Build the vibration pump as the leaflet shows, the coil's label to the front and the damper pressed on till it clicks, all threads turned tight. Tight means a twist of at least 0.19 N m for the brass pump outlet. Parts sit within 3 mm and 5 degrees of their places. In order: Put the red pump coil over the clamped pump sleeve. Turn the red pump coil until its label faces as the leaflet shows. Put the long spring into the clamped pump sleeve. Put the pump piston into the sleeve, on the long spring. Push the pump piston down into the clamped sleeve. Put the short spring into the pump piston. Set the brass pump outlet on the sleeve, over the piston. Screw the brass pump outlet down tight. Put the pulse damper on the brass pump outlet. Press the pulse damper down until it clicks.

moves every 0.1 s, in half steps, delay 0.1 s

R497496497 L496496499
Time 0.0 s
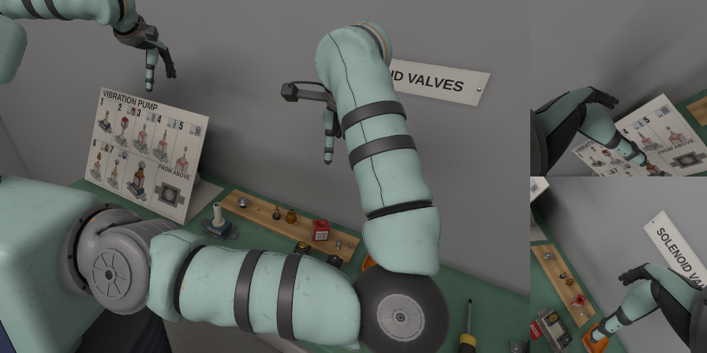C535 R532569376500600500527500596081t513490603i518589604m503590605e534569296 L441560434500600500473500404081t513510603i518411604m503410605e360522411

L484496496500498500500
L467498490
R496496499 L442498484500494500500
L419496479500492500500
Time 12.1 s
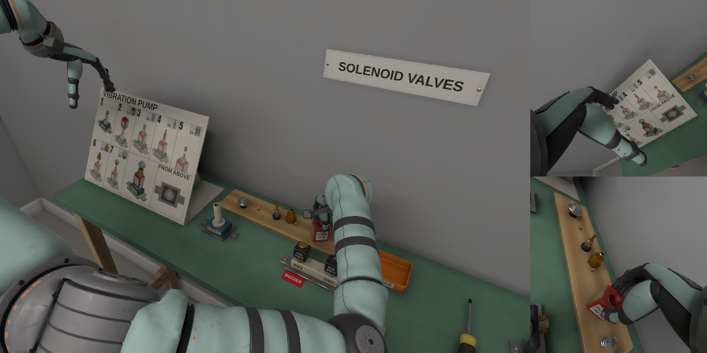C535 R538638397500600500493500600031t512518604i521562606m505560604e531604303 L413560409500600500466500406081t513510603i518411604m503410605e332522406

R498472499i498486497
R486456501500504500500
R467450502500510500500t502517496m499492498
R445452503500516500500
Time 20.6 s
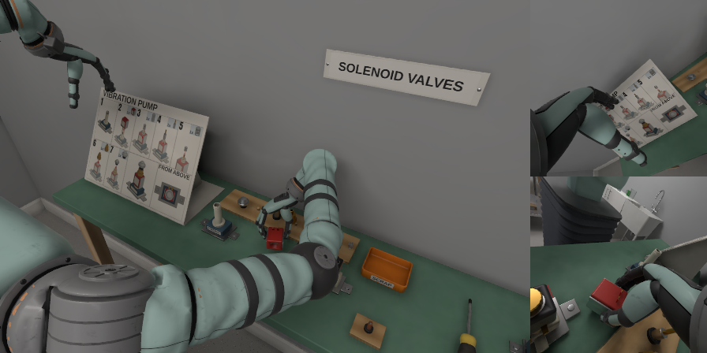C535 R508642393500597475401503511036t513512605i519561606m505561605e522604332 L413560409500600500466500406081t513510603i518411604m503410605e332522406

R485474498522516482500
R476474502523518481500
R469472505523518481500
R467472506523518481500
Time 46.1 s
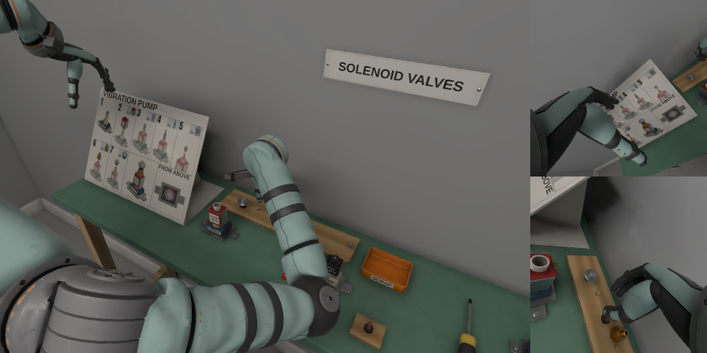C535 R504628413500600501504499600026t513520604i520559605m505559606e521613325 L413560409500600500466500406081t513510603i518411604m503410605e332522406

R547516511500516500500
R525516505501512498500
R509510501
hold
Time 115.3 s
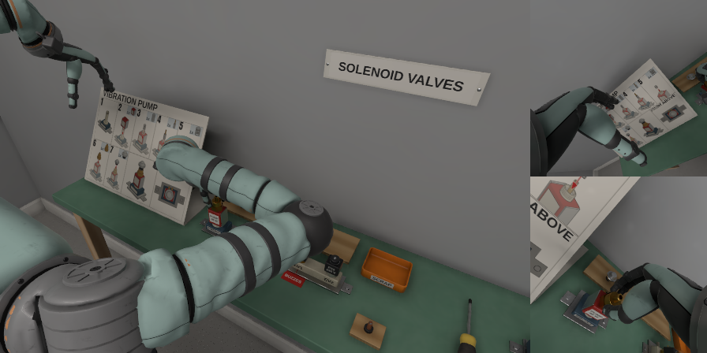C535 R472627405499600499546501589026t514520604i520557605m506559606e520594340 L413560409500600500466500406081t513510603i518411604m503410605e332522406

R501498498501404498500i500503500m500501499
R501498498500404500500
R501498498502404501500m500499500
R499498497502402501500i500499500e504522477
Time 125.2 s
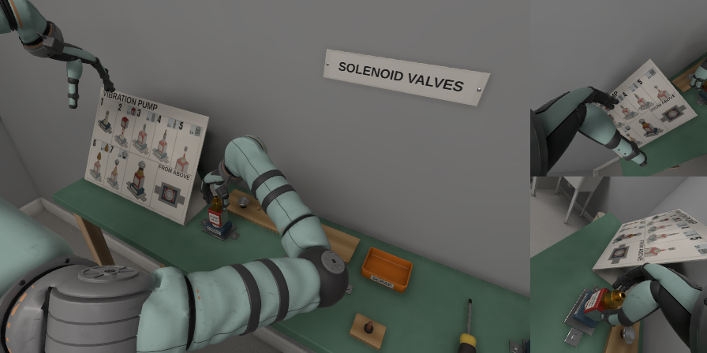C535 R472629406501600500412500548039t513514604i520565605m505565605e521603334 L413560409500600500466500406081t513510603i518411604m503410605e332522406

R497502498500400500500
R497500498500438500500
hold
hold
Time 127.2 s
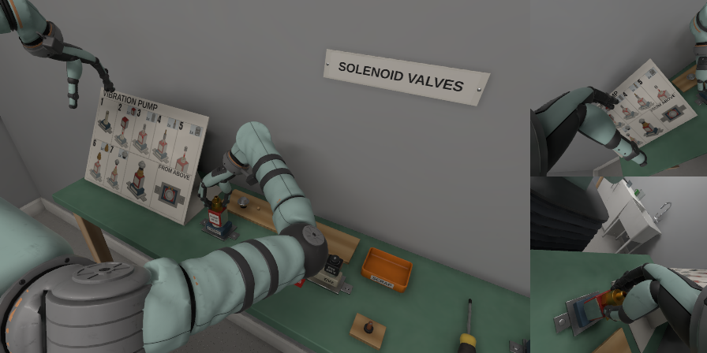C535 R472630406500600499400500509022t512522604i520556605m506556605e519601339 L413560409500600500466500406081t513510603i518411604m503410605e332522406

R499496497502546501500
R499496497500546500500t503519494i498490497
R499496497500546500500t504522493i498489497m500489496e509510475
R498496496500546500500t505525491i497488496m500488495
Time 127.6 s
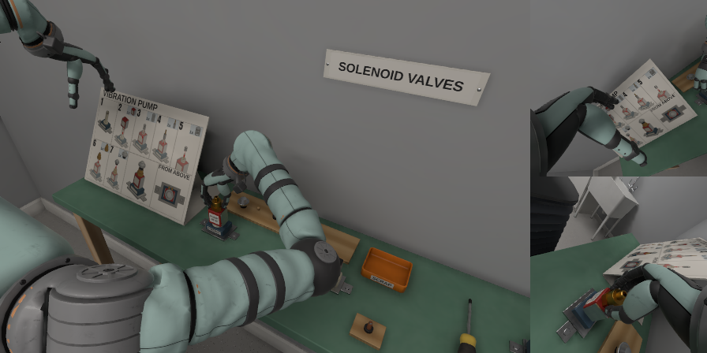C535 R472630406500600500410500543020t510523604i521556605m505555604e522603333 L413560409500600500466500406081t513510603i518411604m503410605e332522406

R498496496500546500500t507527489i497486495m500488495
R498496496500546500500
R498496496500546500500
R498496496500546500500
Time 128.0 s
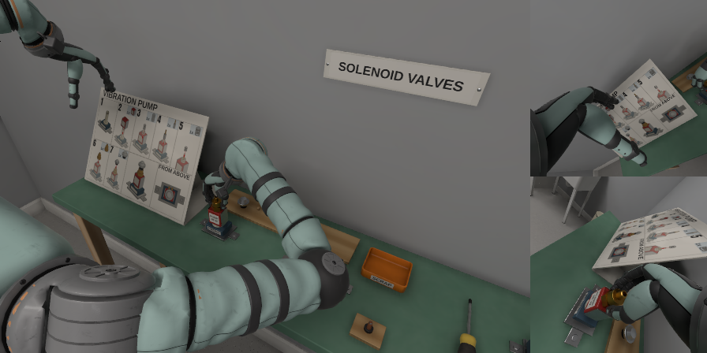C535 R473630406500600500430500572019t509523604i520555605m505555604e525602328 L413560409500600500466500406081t513510603i518411604m503410605e332522406

R497496498500546500500
R497496498500546500500
R497496498500544500500t509527489
R497496498500528500500
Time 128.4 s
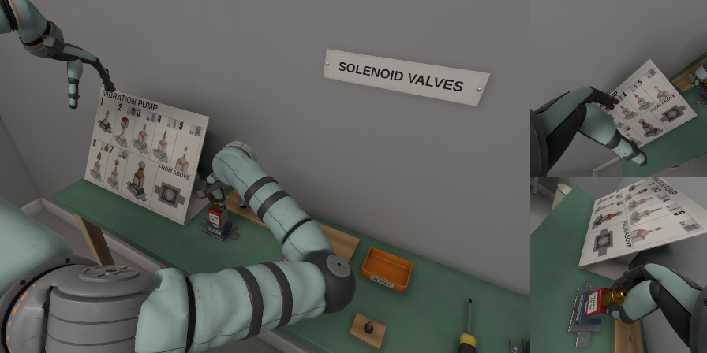C535 R473630406500600501459499591019t509523604i520555605m505555604e526601327 L413560409500600500466500406081t513510603i518411604m503410605e332522406

hold
hold
hold
R495496497498514499500
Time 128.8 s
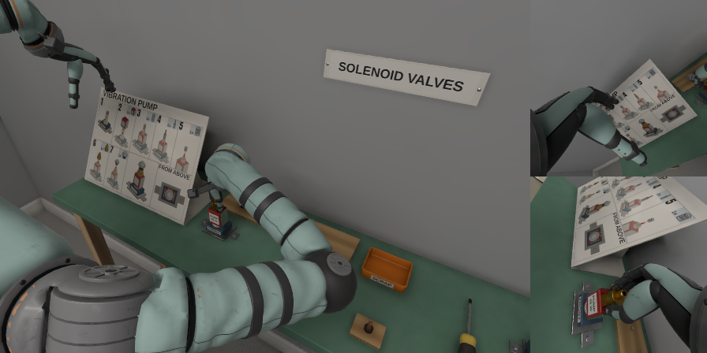C535 R473630406500600501467499594019t510523604i520555605m505554604e526601327 L413560409500600500466500406081t513510603i518411604m503410605e332522406

R495496497498530499500e494502510
R494496499500536500500t509527489
R496496500500534500500
R496496500500522500500
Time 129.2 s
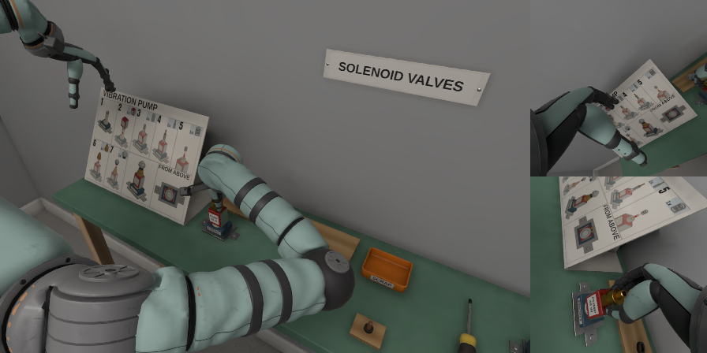C535 R473630406500600501488499599019t511523604i520555605m505554604e525601329 L413560409500600500466500406081t513510603i518411604m503410605e332522406

hold
hold
hold
R496496500498514499500t511527489i497485495
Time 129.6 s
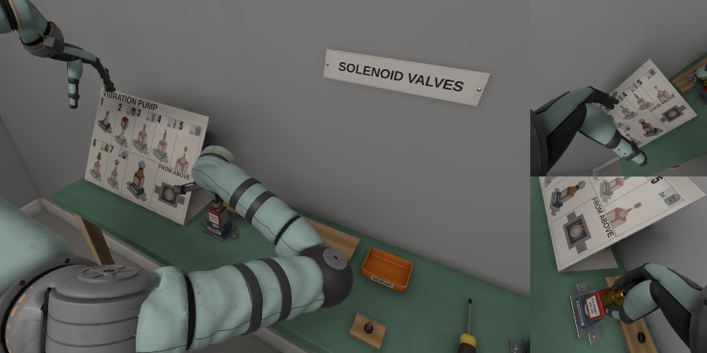C535 R473630406499600501494499600019t510523604i520555605m505555605e525600329 L413560409500600500466500406081t513510603i518411604m503410605e332522406

R496496500498530499500
R494496499498538499500
R496496500499536497500
R496496500501522498500
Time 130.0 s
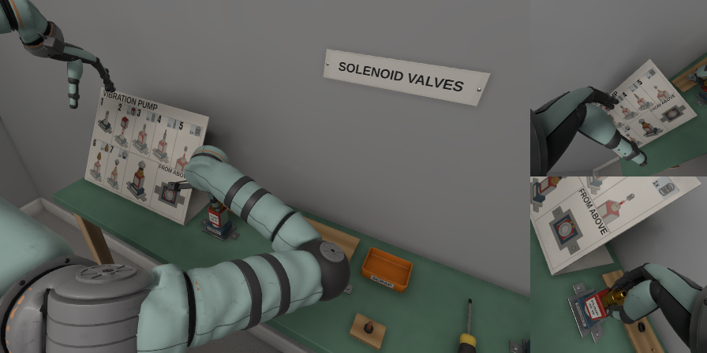C535 R473630406500600500515500599018t507524603i520555605m505554604e523599333 L413560409500600500466500406081t513510603i518411604m503410605e332522406

R496496500500508500500t516527488
hold
hold
R498496499500500500500t518528488
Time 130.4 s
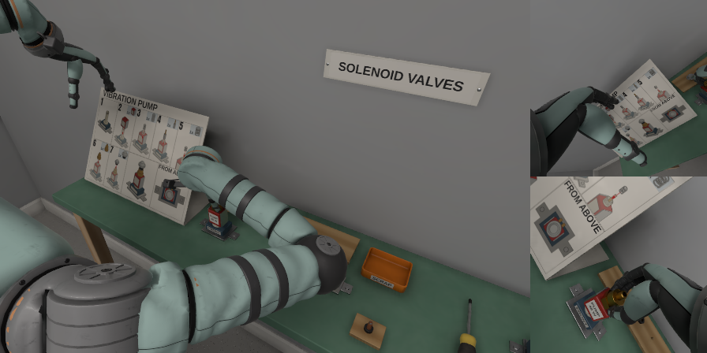C535 R473630406500600501521499598018t506524603i520555605m505554604e523599333 L413560409500600500466500406081t513510603i518411604m503410605e332522406

hold
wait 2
R496496500t515524491i498487496m499490496
R496496500497502498500t508510498i499495499m500496499
Rt500499500i500501500m500501500
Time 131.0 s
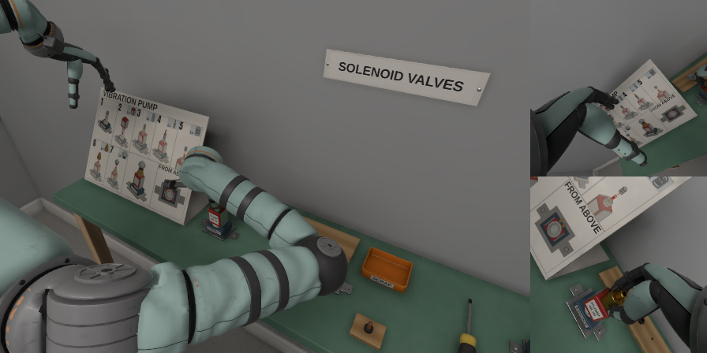C535 R473630406499600501521499598018t507524603i520555605m505554604e523599333 L413560409500600500466500406081t513510603i518411604m503410605e332522406

Rt500499500
Rt501499500i500502500m500502500
Rt502499500i500502500m500502500
R499492497t502496500i500504500m500504500
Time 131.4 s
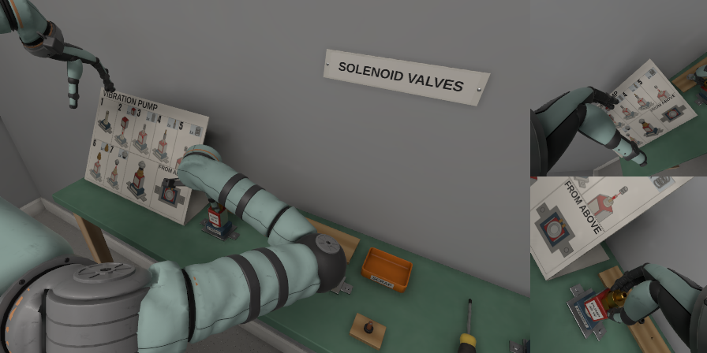C535 R472630406500600500521500598023t505521604i520557605m505556605e523598334 L413560409500600500466500406081t513510603i518411604m503410605e332522406

R499488497t505491500i500507500m500510500
R498482499t506492500m500508500
R498480499t504496501m500504500
R499486497t502500501
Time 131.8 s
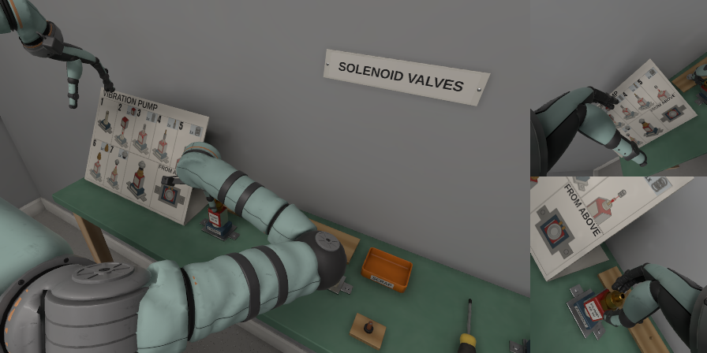C535 R472628406500600500521500598037t510514604i520563605m505564605e523597334 L413560409500600500466500406081t513510603i518411604m503410605e332522406

R499492497
Rt501501500
hold
R501494498t501498500i500503500m500502500
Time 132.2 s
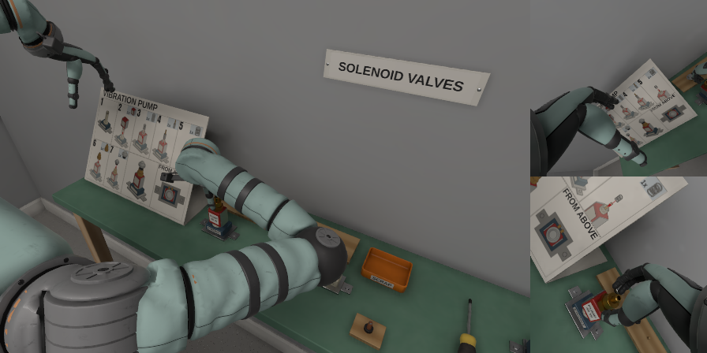C535 R472626406500600500521500598038t512514605i520564605m505565605e523596335 L413560409500600500466500406081t513510603i518411604m503410605e332522406

R501482498t500494500i500506500m500506500
R500464500
R502450504500502500500t500496500
R511450513500506500500
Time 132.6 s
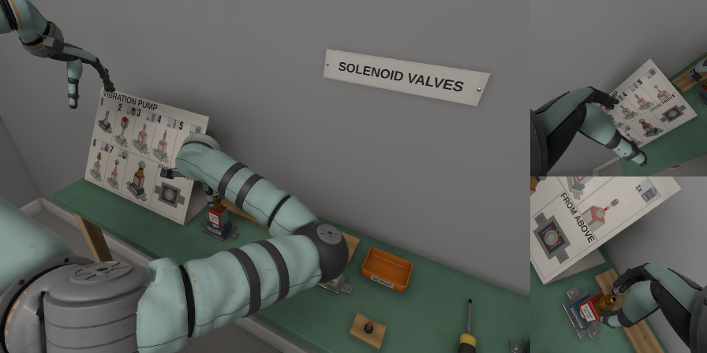C535 R472621406500600500521500598048t512509604i520569605m505570605e524591336 L413560409500600500466500406081t513510603i518411604m503410605e332522406

R526482536500506500500
R541520558500506500500
R547540566500508500500
R549546563501508498500
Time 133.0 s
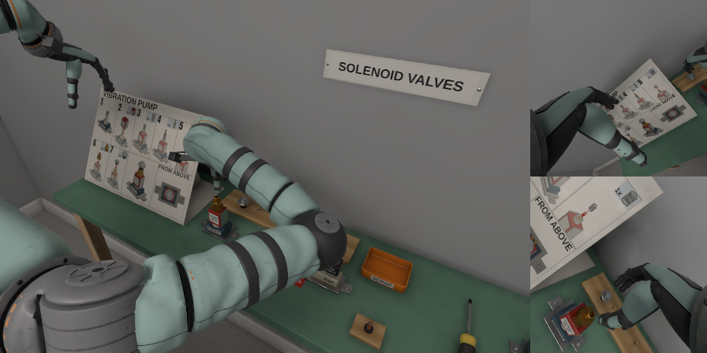C535 R479621416500600499526501596050t512508605i520570605m505571605e521593339 L413560409500600500466500406081t513510603i518411604m503410605e332522406

R540548551503508499500
R526550536503508499500
R512544519
R504534505503504499500
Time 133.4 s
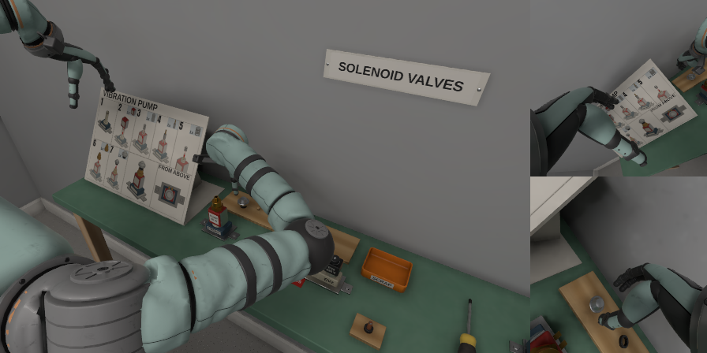C535 R487631426500600499532501595050t512508605i520570605m505571605e518599341 L413560409500600500466500406081t513510603i518411604m503410605e332522406

R501518498
hold
hold
hold
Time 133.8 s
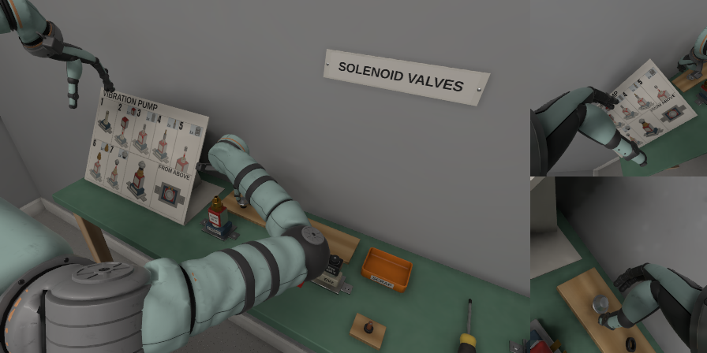C535 R487635427500600500533500594050t512508605i520570605m505571605e518600340 L413560409500600500466500406081t513510603i518411604m503410605e332522406

R500508500
R499522502
R499528502
R500528500
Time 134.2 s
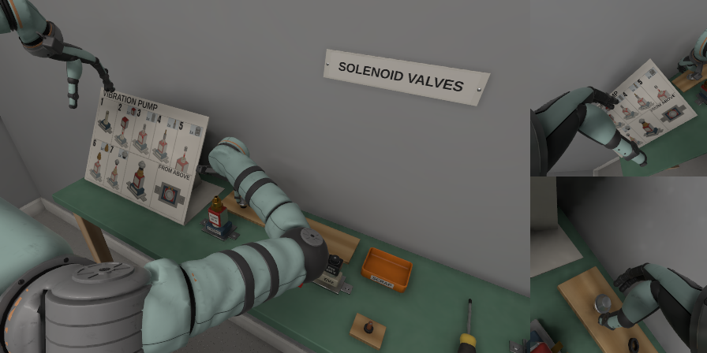C535 R487638427500600500533500594050t512508605i520570605m505571605e517602340 L413560409500600500466500406081t513510603i518411604m503410605e332522406

R499526497
R499520497
R499510497
hold
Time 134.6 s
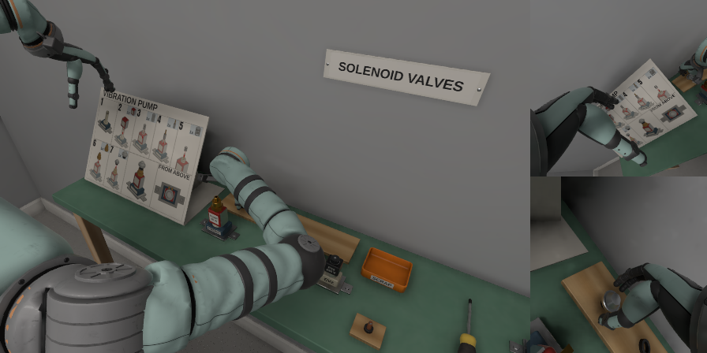C535 R487644427500600500533500594050t512508605i520570605m505571605e516605340 L413560409500600500466500406081t513510603i518411604m503410605e332522406

hold
hold
Rt500506500i500495500m500495500
hold
Ri500495500m500495500
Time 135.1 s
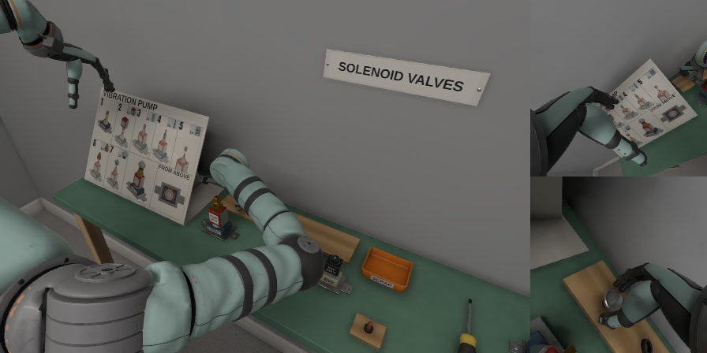C535 R487645427500600500533500594045t513511605i520568605m505568605e516606339 L413560409500600500466500406081t513510603i518411604m503410605e332522406

Rt500504500i500495500m500495500
Rt500504500i500495500m500496500
Rt500504500i500495500m500496500
Rt500504500i500495500m500496500
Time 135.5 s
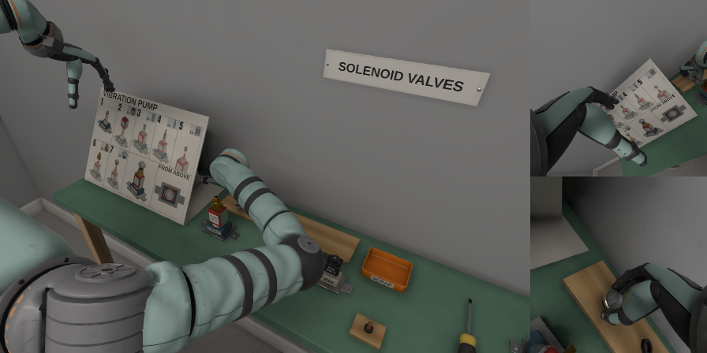C535 R487645427500600500533500594032t513516605i520561605m505562605e516606339 L413560409500600500466500406081t513510603i518411604m503410605e332522406

Rt500504500i500495500m500496500
Rt500499500i500499500m500496500
Rt500504499i499498499m500499500
Rt501514497i499493499m500496499
Rt502524493i498489497m500492497
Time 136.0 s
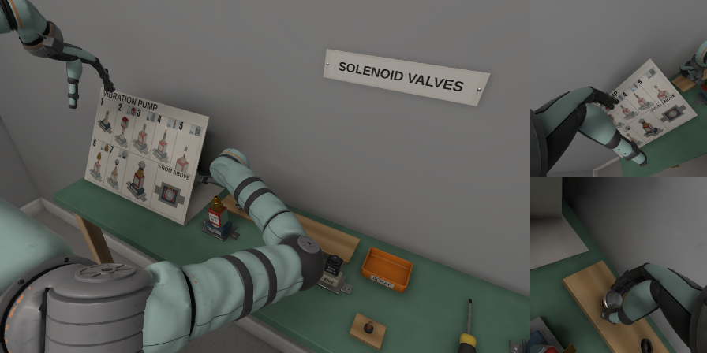C535 R487645427500600500533500594029t513517605i520558605m505559605e516606339 L413560409500600500466500406081t513510603i518411604m503410605e332522406

R499488497t502525492i498488496m500490496
R499472497i498486496m500488496
R498452496
R495436493t503524493
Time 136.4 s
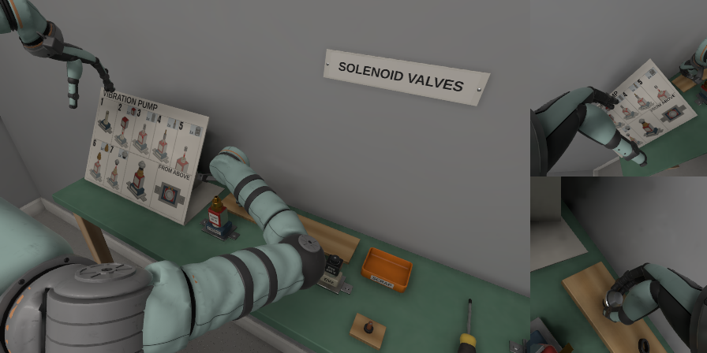C535 R487641427500600500533500594026t512520604i520558605m505559605e517603340 L413560409500600500466500406081t513510603i518411604m503410605e332522406

R485426478
R471424458
R461426443
R457428438
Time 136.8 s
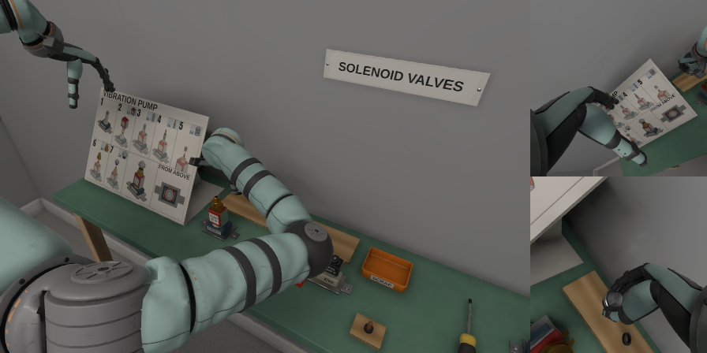C535 R483626421500600501533499594026t513519604i520557605m506559605e520595340 L413560409500600500466500406081t513510603i518411604m503410605e332522406

R457438438
R459450439
R467474453
R481504473
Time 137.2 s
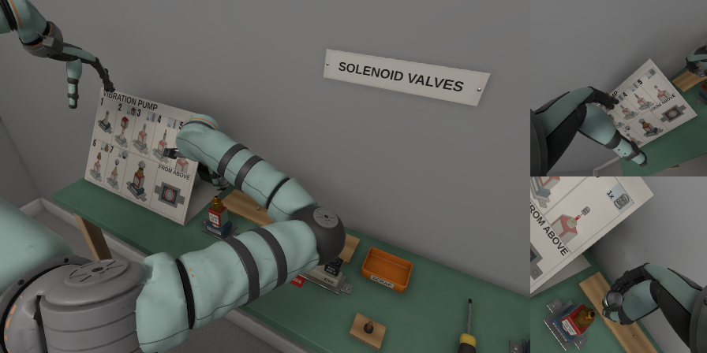C535 R474614408500600501533499594026t513519604i520557605m506559605e523586339 L413560409500600500466500406081t513510603i518411604m503410605e332522406

R492516486
hold
hold
hold
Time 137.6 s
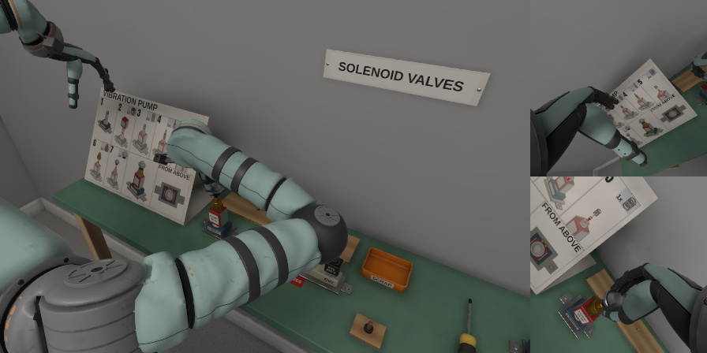C535 R472616406500600501533500594026t513519604i520557605m506559605e523587338 L413560409500600500466500406081t513510603i518411604m503410605e332522406

R498498499
R498502499
R500506500
R501508498
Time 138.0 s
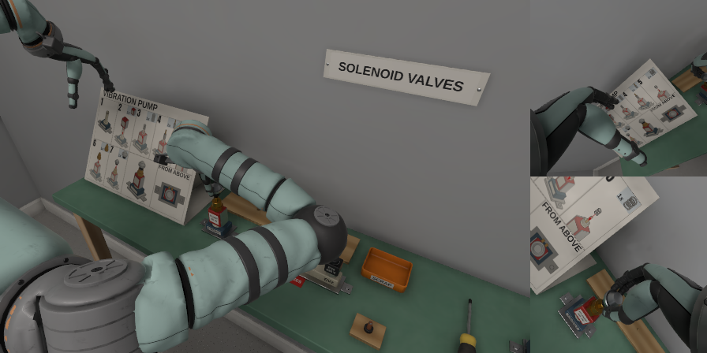C535 R472617406500600500533500594026t513519604i520557605m506559605e523588338 L413560409500600500466500406081t513510603i518411604m503410605e332522406

R499510497
R499508497
R499508497
R499508497
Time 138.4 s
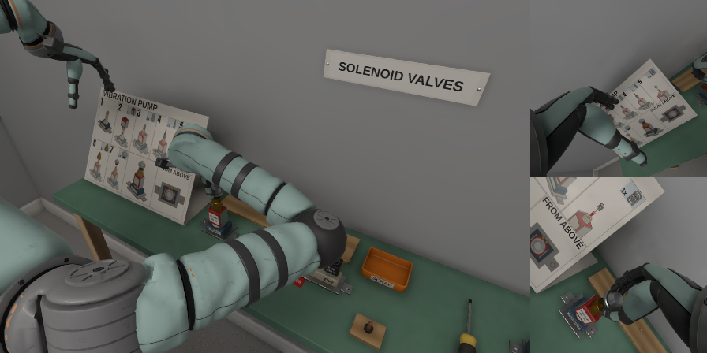C535 R472619406500600500533500594026t513519604i520557605m506558605e523589338 L413560409500600500466500406081t513510603i518411604m503410605e332522406

R500510500
R500504500
hold
hold
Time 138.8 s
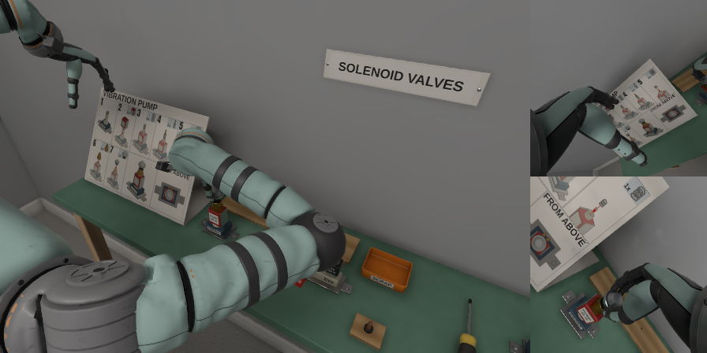C535 R472621406500600500533500594026t513519605i520557605m506558605e522591338 L413560409500600500466500406081t513510603i518411604m503410605e332522406

Rt501513497i499494498m500494498
Rt499500500i500499500m500499500
Rt500499500i500501500m500501500
Rt500499500i500502500m500502500
R499496497t500499500i500503500m500503500
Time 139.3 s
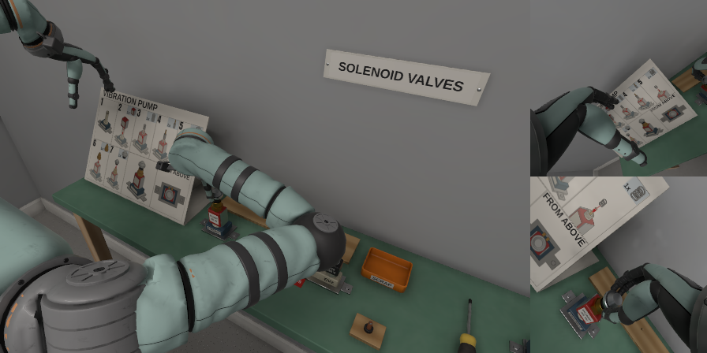C535 R472621406500600500533500594030t512516605i520558605m506559605e522591338 L413560409500600500466500406081t513510603i518411604m503410605e332522406

R499492497500502500500t500498500i500503500m500503500
R499478497t501493499i500508500m500508500
R499464495t501495500m500506500
R499462478500498500500
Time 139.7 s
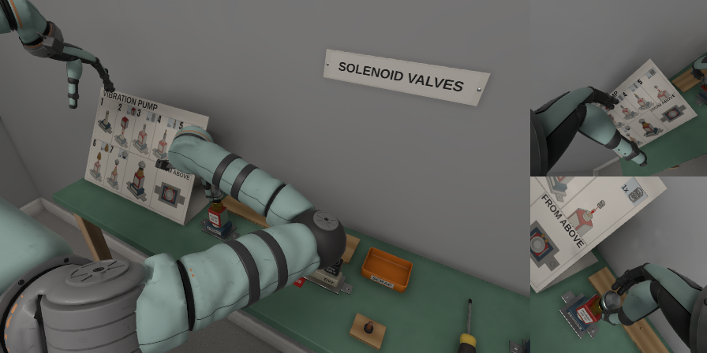C535 R472618406500600500534500594040t513512604i520564606m506565605e523587338 L413560409500600500466500406081t513510603i518411604m503410605e332522406

R496474463
R496490463t500501500
R498504471e507508488
R500510484
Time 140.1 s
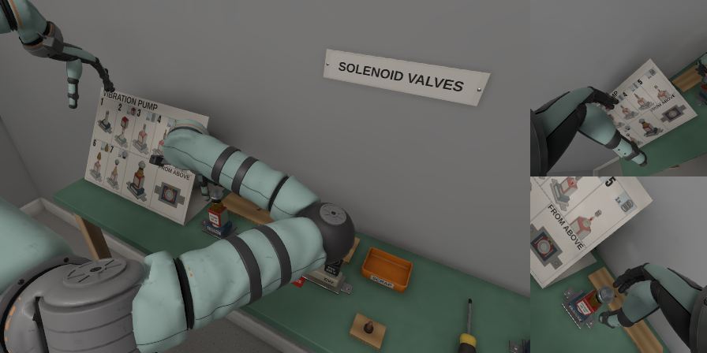C535 R472615400500600501533499594044t513511605i520567605m506567605e525585335 L413560409500600500466500406081t513510603i518411604m503410605e332522406

R499510495
R498510499
R498516499
R499520497
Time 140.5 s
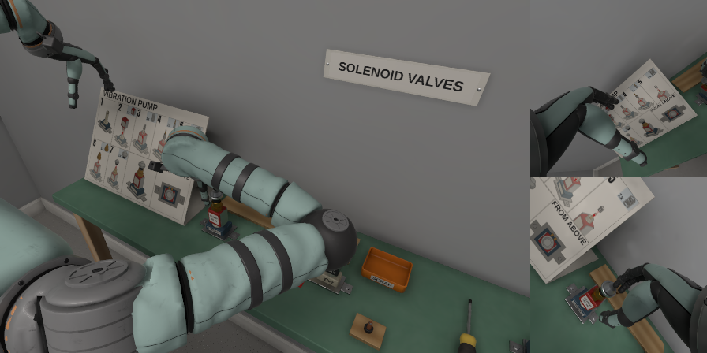C535 R472616399500600502533499594044t513511605i520567605m506567605e525587335 L413560409500600500466500406081t513510603i518411604m503410605e332522406

R501524498i500501501
hold
R500522500
hold
